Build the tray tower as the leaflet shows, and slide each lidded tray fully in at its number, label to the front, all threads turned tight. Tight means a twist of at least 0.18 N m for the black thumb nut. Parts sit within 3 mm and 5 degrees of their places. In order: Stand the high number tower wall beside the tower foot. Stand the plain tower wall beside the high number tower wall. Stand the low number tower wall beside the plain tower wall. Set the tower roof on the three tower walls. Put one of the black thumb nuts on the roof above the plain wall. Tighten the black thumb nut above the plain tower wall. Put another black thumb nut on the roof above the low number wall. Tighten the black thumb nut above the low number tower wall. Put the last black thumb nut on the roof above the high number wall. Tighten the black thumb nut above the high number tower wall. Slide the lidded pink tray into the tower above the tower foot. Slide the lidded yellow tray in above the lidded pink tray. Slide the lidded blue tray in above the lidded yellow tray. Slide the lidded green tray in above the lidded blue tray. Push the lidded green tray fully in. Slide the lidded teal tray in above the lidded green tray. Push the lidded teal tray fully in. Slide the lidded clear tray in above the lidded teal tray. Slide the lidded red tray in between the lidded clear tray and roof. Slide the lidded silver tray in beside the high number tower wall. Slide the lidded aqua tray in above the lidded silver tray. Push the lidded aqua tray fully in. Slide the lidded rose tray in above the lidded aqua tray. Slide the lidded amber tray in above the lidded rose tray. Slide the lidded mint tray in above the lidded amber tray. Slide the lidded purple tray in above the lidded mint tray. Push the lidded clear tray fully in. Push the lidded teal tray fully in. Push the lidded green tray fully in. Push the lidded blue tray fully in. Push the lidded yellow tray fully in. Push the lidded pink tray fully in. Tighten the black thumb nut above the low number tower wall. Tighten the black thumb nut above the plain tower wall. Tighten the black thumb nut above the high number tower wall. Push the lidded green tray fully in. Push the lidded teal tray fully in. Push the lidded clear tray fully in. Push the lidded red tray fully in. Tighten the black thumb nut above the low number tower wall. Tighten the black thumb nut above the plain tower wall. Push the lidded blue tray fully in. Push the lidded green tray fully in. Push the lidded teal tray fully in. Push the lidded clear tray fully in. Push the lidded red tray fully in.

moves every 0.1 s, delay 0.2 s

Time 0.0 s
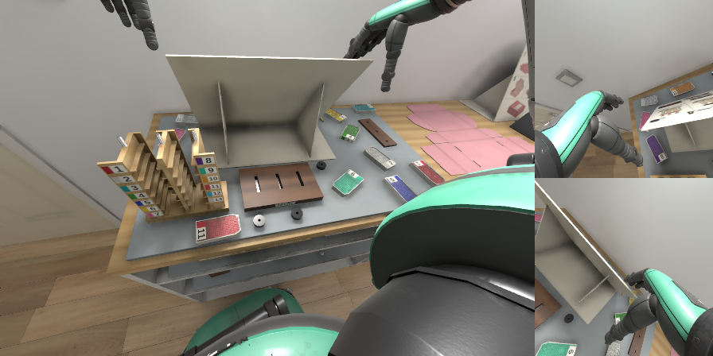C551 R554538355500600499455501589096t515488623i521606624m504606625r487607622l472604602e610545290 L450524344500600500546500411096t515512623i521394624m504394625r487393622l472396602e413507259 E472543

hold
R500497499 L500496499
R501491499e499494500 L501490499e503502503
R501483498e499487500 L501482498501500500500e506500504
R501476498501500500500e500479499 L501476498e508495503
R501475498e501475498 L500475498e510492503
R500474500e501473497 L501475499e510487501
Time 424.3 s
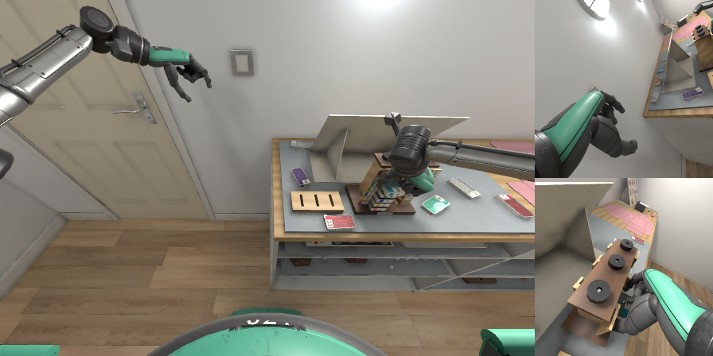C547 R590600335498596526600501502038t515510624i515583625m507544574r490540566l478539559e621534261 L446554389528594519422534447038t515490624i515417625m506456574r490460566l478461559e398536290 E500545

R500500483
R501501479
R503502480
R507503485500500499500
R512505492
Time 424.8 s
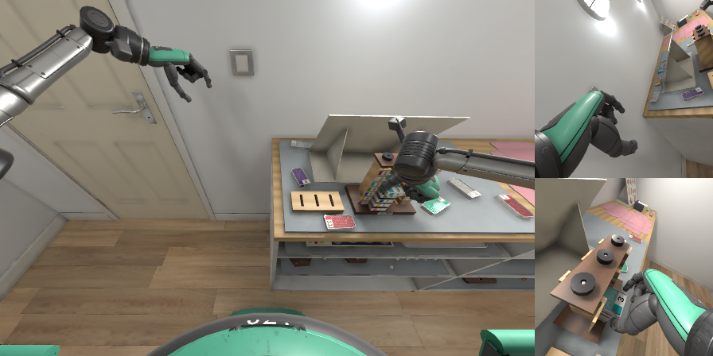C547 R590600329498596527600502502038t515510624i515583625m506544574r490540566l478539559e623535256 L446554389528594519422534447038t515490624i515417625m506456574r490460566l478461559e398537290 E500545

R514507499500501499500
R511504507
R505499511
R502497512e497496510
R500497510e497495509
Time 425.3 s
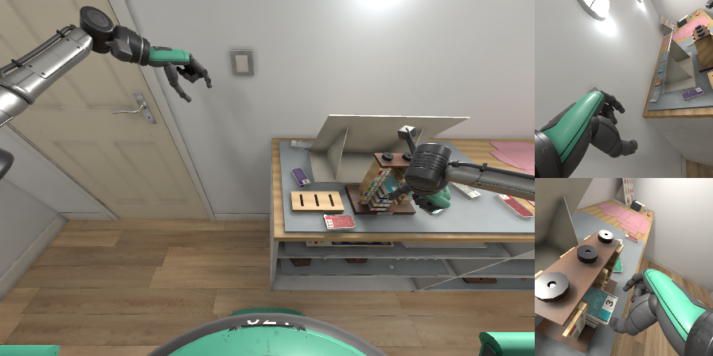C547 R595603326499596527600500501038t515510624i515583625m506544574r490540566l478539559e624536251 L446554389528594519422534447038t515490624i515417625m506456574r490460566l478461559e398537290 E500545

R500497507
hold
R500500499
R500500497
R500500495t502500500
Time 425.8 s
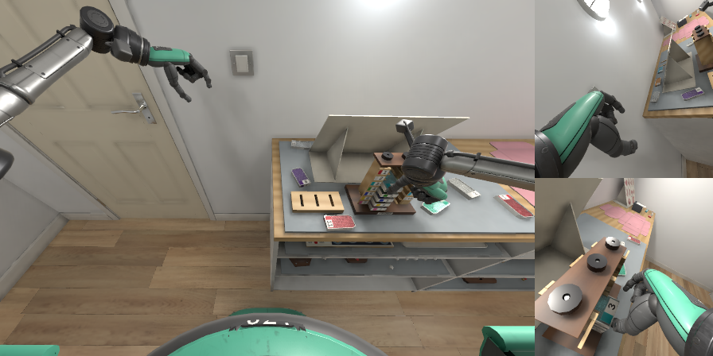C547 R596602330500596526600500501038t513510624i515583625m506544574r490540566l478539559e623534254 L446554389528594519422534447038t515490624i515417625m506456574r490460566l478461559e398537290 E500545

R500499492t502500500
R500496486
R500493481
R500492481
R500494485t499500500
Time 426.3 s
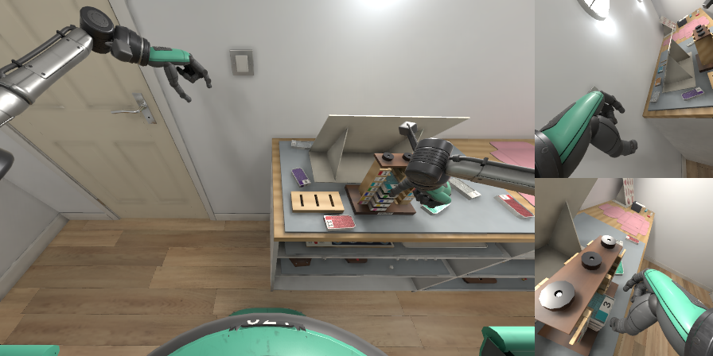C547 R596601326500596527600500501038t515510624i515583625m506544574r490540566l478539559e624535250 L446554389528594519422534447038t515490624i515417625m506456574r490460566l478461559e398537290 E500545

R500496491
hold
hold
hold
R503497502500497499500
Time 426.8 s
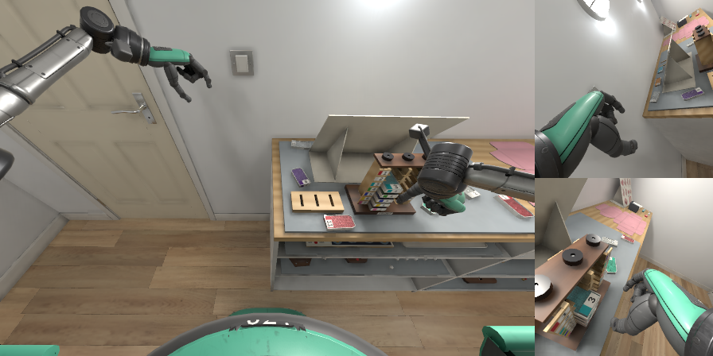C547 R596598320500596527600500501038t515510624i515583625m506544574r490540566l478539559e626535244 L446554389528594519422534447038t515490624i515417625m506456574r490460566l478461559e398537290 E500545

R506493503499492498500
R511488505499486498500
R515483508499480497500
R518478509499475495500
R519474510499472494500
